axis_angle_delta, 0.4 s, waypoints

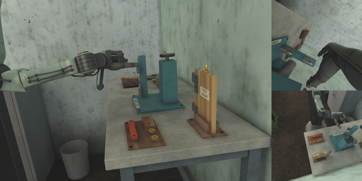R 481 267 211, 83 54 -12, -53 84 7, 72, tips 20 -6 149, 20 118 150, 8 53 89, -13 48 80. Camera 627 -657 339, -13 95 -27, 99 11 -8

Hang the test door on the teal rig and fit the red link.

position: 2.2 -8.6 -3.3; rotation: -0.39 0.60 -0.70 9.1; gripper: 4.8; thumb: 0.0 1.8 0.0; index: 0.0 -1.7 0.0; middle: 0.0 0.0 0.0; ring: 0.0 0.0 0.0
